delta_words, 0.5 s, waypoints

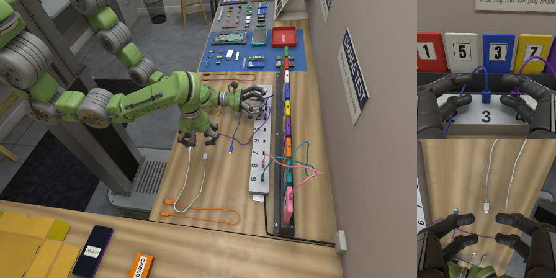R -117 646 498, 0 100 6, -100 0 -1, 30, tips 18 -24 131, 18 21 131, -18 22 131, -18 -21 131. L 131 688 699, 98 6 -19, -19 1 -98, 43, tips 19 30 132, 18 -29 132, -18 -31 131, -18 31 132. Base. Camera 756, -11 78 61, 99 14 0

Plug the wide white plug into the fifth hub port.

R down 1 away 3 tipaway 0 close 6t500504500i500499500m500498500r500501500 L left 104 up 82 away 32 tipnear 1 ccw 4 tipleft 33 open 21t500510510i500489510m500491510r500510509 B500500500
